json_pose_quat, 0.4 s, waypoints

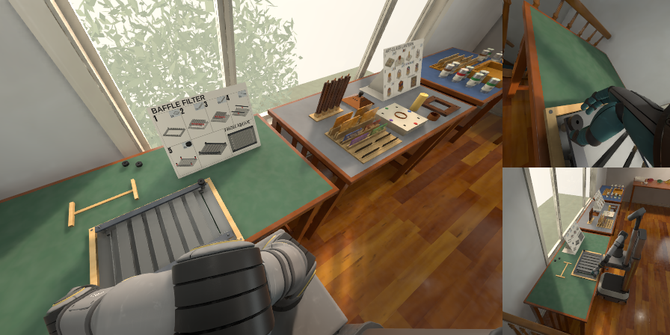R 243 434 69, 0 0 -100, 80 59 0, 40, tips 12 13 104, 20 65 105, 5 66 105. Base. Camera 6 121 650, 56 -33 -76, -51 -86 0
{"arm": {"position": [0.243, 0.434, 0.069], "rotation": [0.003, 0.451, 0.893, 0.000], "gripper": 0.040, "thumb": [0.012, 0.013, 0.104], "index": [0.020, 0.065, 0.105], "middle": [0.005, 0.066, 0.105]}, "base": [0.000, 0.000, 0.000]}

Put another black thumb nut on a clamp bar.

{"arm": {"position": [0.243, 0.434, 0.169]}}
